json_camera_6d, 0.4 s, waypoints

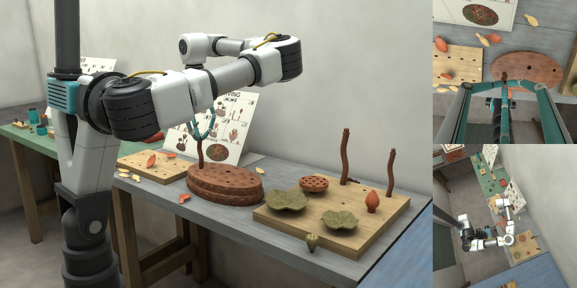R -56 -23 1288, 6 96 27, 39 23 -89, 6, tips 0 -9 198, 9 5 199, -8 4 199. Base. Camera 543, -4 -95 -31
{"arm": {"position": [-0.056, -0.023, 1.288], "rotation": [0.917, -0.158, 0.366, 0.395, 0.231, -0.889], "gripper": 0.006, "thumb": [0.000, -0.009, 0.198], "index": [0.009, 0.005, 0.199], "middle": [-0.008, 0.004, 0.199]}, "base": [0.000, 0.000, 0.000]}

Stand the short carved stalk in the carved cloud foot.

{"arm": {"position": [-0.056, -0.013, 1.291], "rotation": [0.912, -0.165, 0.375, 0.405, 0.228, -0.885], "gripper": 0.029, "thumb": [0.000, 0.012, 0.190], "index": [-0.023, -0.013, 0.182], "middle": [0.021, -0.014, 0.182]}, "base": [0.000, 0.000, 0.000]}
